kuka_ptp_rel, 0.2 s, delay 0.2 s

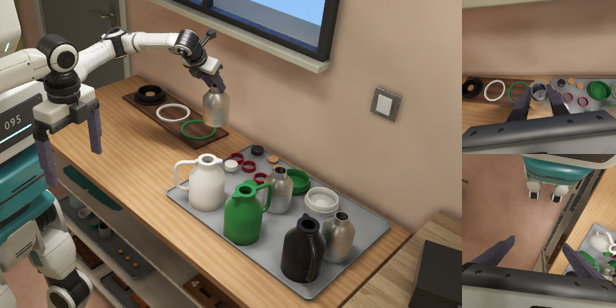R joints 136 17 -98 89 -46 96 -108, 371 -33 435, 0 0 -100, 0 100 0, 128. L joints 108 101 -92 108 -127 103 81, 321 686 297, 8 60 -80, 99 -12 0, 41. Torso joints 388. Base. Camera 1063 -668 1107, -36 73 -58, 88 47 5

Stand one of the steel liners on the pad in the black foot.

R: PTP_REL {A1 0.05, A2 -0.05, A3 0.03, A4 -0.06, A5 0.04, A6 0.06, A7 0.01}
L: PTP_REL {A1 0.18, A2 5.45, A3 0.47, A4 -0.22, A5 -1.45, A6 0.40, A7 -0.12}
L: GRIP(31.4)
